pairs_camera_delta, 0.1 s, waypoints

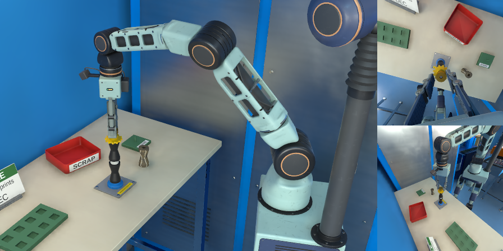R -232 7 1593, -4 87 49, -5 -49 87, 37. Base. Camera 1865, 4 -87 -49

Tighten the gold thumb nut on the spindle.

position x=+0 y=-1 z=+2 rotation rx=+1.4 ry=-29.6 rz=-16.7 | base forward=+0 left=+0 turn_left=+0.0
